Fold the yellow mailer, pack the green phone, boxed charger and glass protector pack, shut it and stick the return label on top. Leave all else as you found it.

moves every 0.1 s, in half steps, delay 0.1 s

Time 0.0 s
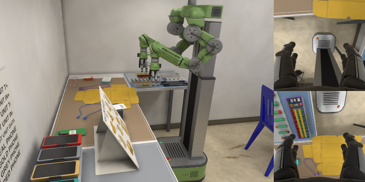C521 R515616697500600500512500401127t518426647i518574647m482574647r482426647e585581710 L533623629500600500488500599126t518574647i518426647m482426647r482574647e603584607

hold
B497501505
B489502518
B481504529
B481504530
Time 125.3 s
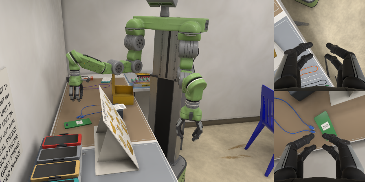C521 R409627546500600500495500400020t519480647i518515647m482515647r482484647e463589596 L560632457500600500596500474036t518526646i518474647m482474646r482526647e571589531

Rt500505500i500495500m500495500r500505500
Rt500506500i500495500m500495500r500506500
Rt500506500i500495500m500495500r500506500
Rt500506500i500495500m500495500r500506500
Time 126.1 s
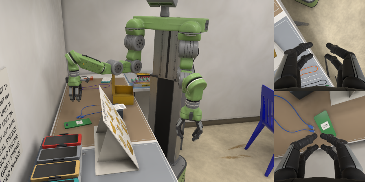C521 R407627545500600500500500400013t519485647i518513647m482514647r482486647e461589594 L560632457500600500596500474036t518526646i518474647m482474646r482526647e571589531

R469508475499470501500t500482500i500519500m500519500r500481500e474488478
R470508476499470501500t500483500i500519500m500519500r500481500e473496476 Le500498497
R476504482499476501500t500483500i500519500m500519500r500481500
R489500492499486501500t500488499r500486499
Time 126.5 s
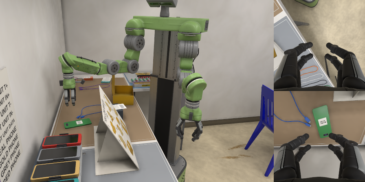C521 R401630539500600500521500402059t519462647i518537647m482537647r482463647e455587590 L559632457500600500596500474036t518526646i518474647m482474646r482526647e571589531

Rr500492499
hold
hold
B500504497
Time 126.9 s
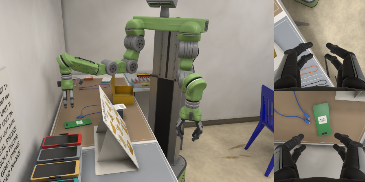C521 R399630538500600500527500404084t519450646i518549647m482550647r482450647e454587588 L560632457500600500596500474036t518526646i518474647m482474646r482526647e571589531

B500514490
B499529480
B499542470
B499552464
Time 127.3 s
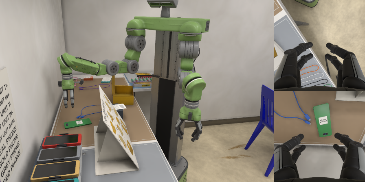C521 R400630539500600500526500403084t519450646i518550647m482550647r482449647e458587588 L559631455500600499596500472036t518526646i518474647m482474646r482526647e573589527

B500555462
B499552464
B499543469
B499531478
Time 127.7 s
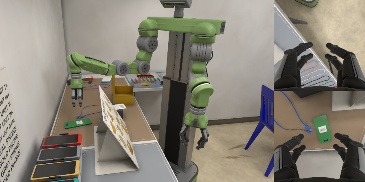C521 R413629542499600500515500401084t519450646i518550647m482550647r482449647e473587585 L562632440499600500592501461036t518526646i518474647m482474646r482526647e582589513

B500515489
hold
hold
hold
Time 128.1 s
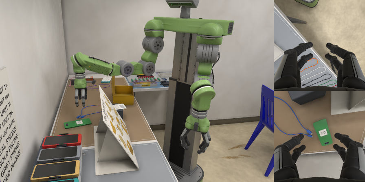C521 R416630543500600500510500401084t519450646i518550647m482550647r482449647e479587584 L561632436500600500591500458036t518526646i518474647m482474646r482526647e584589507

hold
hold
hold
hold
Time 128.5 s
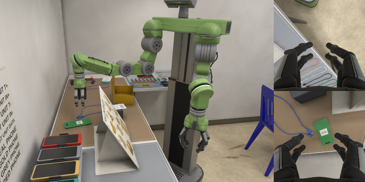C521 R416630544500600500511500401084t519450646i518550647m482550647r482449647e479587584 L560632436500600500591500458036t518526646i518474647m482474646r482526647e584589507

hold
hold
R493520493500488500500
R486542483500476500500
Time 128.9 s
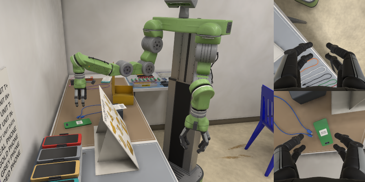C521 R416630543500600500511500401084t519450646i518550647m482550647r482449647e479587584 L560632436500600500591500458036t518526646i518474647m482474646r482526647e584589507

R480554478500470500500
R479554476500470500500
R480554478499470501500
R481548479499472501500
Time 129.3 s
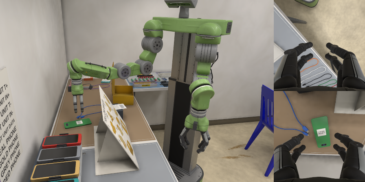C521 R412640539501600501529500404084t519450646i518550647m482550647r482449647e475591581 L560632436500600500591500458036t518526646i518474647m482474646r482526647e584589507

R489530489499480501500
hold
hold
R503498500
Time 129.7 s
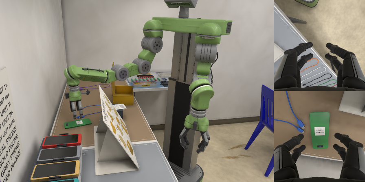C521 R409647536501600500542500409084t519450646i518550647m482550647r482449647e473593579 L560632436500600500591500458036t518526646i518474647m482474646r482526647e584589507

R503504500
R503534497
R503562494500502503500
R501564496
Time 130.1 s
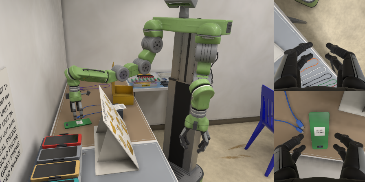C521 R409649536500600500542500409084t519450646i518550647m482550647r482449647e473595579 L560632436500600500591500458036t518526646i518474647m482474646r482526647e584589507

R501548499499500501500
R501538501
R503534503
R501520501
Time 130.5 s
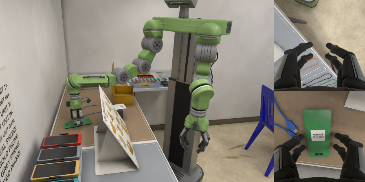C521 R409660535500600500541500409084t519450646i518550647m482550647r482449647e474599579 L560632436500600500591500458036t518526646i518474647m482474646r482526647e584589507

hold
Ri500501500
Rt500505501i500498500m500498500r500503500
Rt500506501i500495500m500496500r500505500
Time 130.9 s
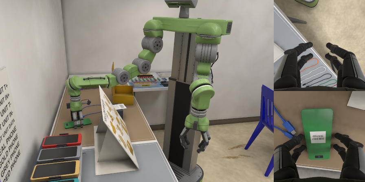C521 R409662535499600499541500409084t519450646i518550647m482550647r482449646e474599579 L561632436500600500591500458036t518526646i518474647m482474646r482526647e584589507

hold
Rt500498500i500495500m500495500r500506500
Ri500495500m500495500r500506500
Ri500495500
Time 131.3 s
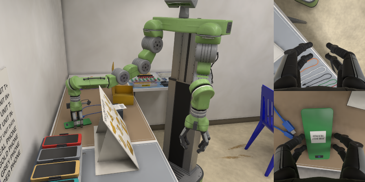C521 R409663535499600499541500409079t519453647i518548646m482548647r482453646e474599579 L560632436500600500591500458036t518526646i518474647m482474646r482526647e584589507

Ri500495500m500495500r500501500
Ri500494501m500495500
Rm500495500
Ri500495500m500495500
R503504506m500495500
Ri500495500m500495500
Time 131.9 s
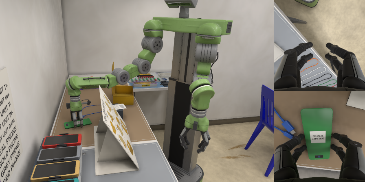C521 R409662535500600499541499409078t519451647i518545647m482541647r482453646e474599579 L561632436500600500591500458036t518526646i518474647m482474646r482526647e584589507

Ri500495500m500499500
Ri500495500m500500499
Rm500501500
Ri500495500
hold
Ri500495500
hold
Rt500505500i500494500m500494500r500507501
Rt500511500i500486499m500486499r500515500
Rt500516499i500479497m500478497r500523498
Ri500478496m500478496r500523497
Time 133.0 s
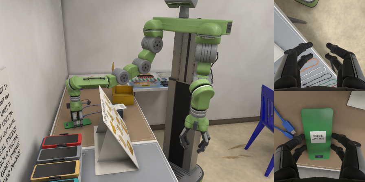C521 R409662535499600499541500409071t519454647i518540646m482541647r482454646e474599579 L560632436500600500591500458036t518526646i518474647m482474646r482526647e584589507

Rt500514498
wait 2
R503486503
R503464503
R501438501
R504424504
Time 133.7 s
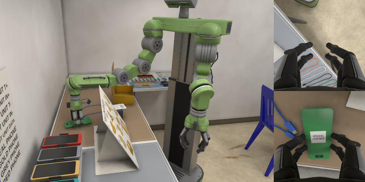C521 R409660535499600500541500409069t519455647i518540646m482540647r482456646e474599579 L560632436500600500591500458036t518526646i518474647m482474646r482526647e584589507

R513418515500506500500
R524418529500514500500
R537432542501522499500
R543446550501526499500
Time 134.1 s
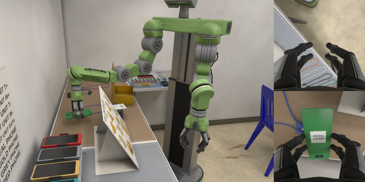C521 R411647537499600499539500408069t519455647i518540646m482540647r482456646e476595581 L560632436500600500591500458036t518526646i518474647m482474646r482526647e584589507

R549456556501530499500
R549458556500530497500
R549458556500530497500
R546460553500528497500
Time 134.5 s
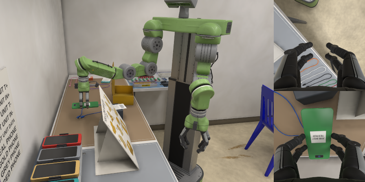C521 R421635548498600499518500402069t519455647i518540646m482540647r482456646e485593588 L560632436500600500591500458036t518526646i518474647m482474646r482526647e584589507

R530474535501518499500
R513488515
hold
hold
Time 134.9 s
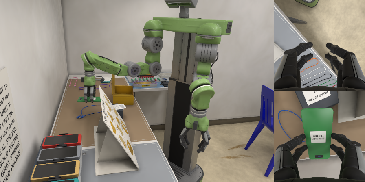C521 R427630555498600499505499400069t519455647i518540646m482540647r482456646e491591593 L561632436500600500591500458036t518526646i518474647m482474646r482526647e584589507

hold
hold
R504498504
hold
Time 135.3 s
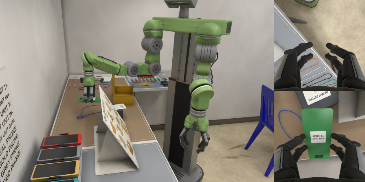C521 R427630555499600500505500400069t519455647i518540646m482540647r482456646e491590593 L560632436500600500591500458036t518526646i518474647m482474646r482526647e584589507

hold
hold
B498502500
B490506498
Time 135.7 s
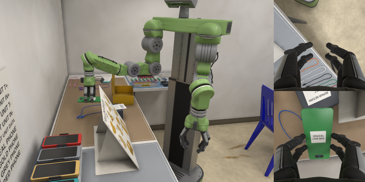C521 R427630555499600500505500400069t519455647i518540646m482540647r482456646e491591593 L560632436500600500591500458036t518526646i518474647m482474646r482526647e584589507

B480512496
R509494503500500500500 B469519493
R513490504 B459525491
B451530490
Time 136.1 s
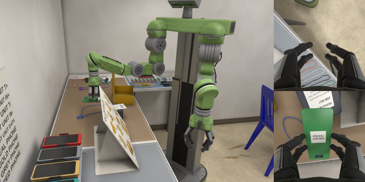C521 R436631560500600500504500400069t519455647i518540646m482540647r482456646e499590596 L568632439500600500590500456036t518526646i518474647m482474646r482526647e592589510

B446534489
B443536488
B443536488
B444535488
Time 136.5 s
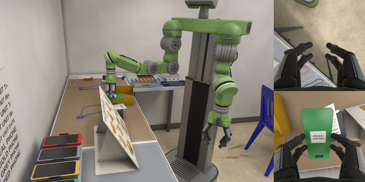C521 R462630571499600500501500400069t519455647i518540646m482540647r482456646e524590605 L589632446500600500589500453036t518526646i518474647m482474646r482526647e613589515

B448533489
B453529490
B461524492
B470518493
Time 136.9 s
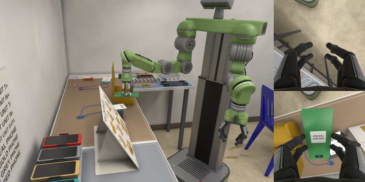C521 R485630580499600500498500400069t519455647i518540646m482540647r482456646e549590612 L609632451499600500587500451036t518526646i518474647m482474646r482526647e635589519

B480512496
hold
hold
hold
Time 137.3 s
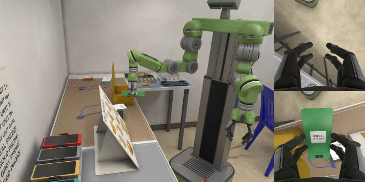C521 R493629583499600500497500400069t519455647i518540646m482540647r482456646e559591615 L616632453499600500587501450036t518526646i518474647m482474646r482526647e645589521

hold
hold
hold
hold
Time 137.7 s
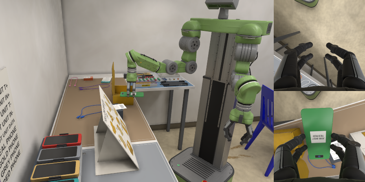C521 R492630582499600500497500400069t519455647i518540646m482540647r482456646e559590615 L614632453500600500587500450036t518526646i518474647m482474646r482526647e644589521

hold
hold
hold
hold
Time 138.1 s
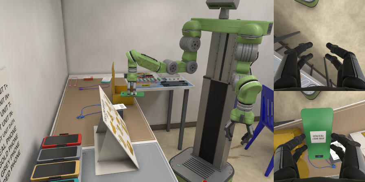C521 R492630583499600500497500400069t519455647i518540646m482540647r482456646e559590615 L615632453500600500587500450036t518526646i518474647m482474646r482526647e644589521

R497498523500516500500
R495500542500530500500
R491502552500538500500
R488502552500538500500
